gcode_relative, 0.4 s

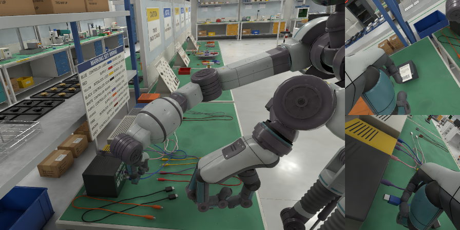R 771 95 42, 5 0 -100, -17 -99 -1, 0, tips 24 47 133, 28 66 135, 9 54 85. L 467 493 309, 1 1 -100, -98 -18 -1, 10, tips 24 -37 133, 26 -80 135, 9 -54 93. Base. Camera 495 863 675, 14 -90 -40, -99 -14 -5

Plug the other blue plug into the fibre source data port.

T1 G91 G1 X3.6 Y-0.2 Z0.9
T2 G91 G1 X0.0 Y0.0 Z0.0 A0.0 B0.0 C0.0 S9.2
